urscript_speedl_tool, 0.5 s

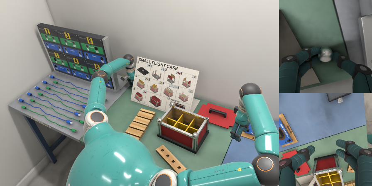R 337 877 696, 0 100 0, -73 0 -68, 45, tips 0 -32 145, 12 30 146, -12 30 147. L -175 1107 1359, 2 100 -2, -57 2 82, 24, tips 0 22 145, 12 -19 147, -12 -18 147. Base. Camera 1124, -8 65 76, 99 12 0

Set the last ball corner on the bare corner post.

speedl(in_tool([0.000, 0.000, 0.000, 0.00, 0.00, 0.00]), a=5) # right
rq_move(164) # right
set_thumb([0.000, 0.000, 0.000]) # right
set_index([0.000, 0.000, 0.000]) # right
set_middle([0.000, 0.000, 0.000]) # right
speedl(in_tool([0.016, 0.015, -0.087, -0.07, 0.01, -0.04]), a=5) # left
rq_move(239) # left
set_thumb([0.000, -0.013, -0.006]) # left
set_index([0.000, 0.011, -0.004]) # left
set_middle([0.000, 0.011, -0.005]) # left
set_base([0.000, 0.000, 0.000])
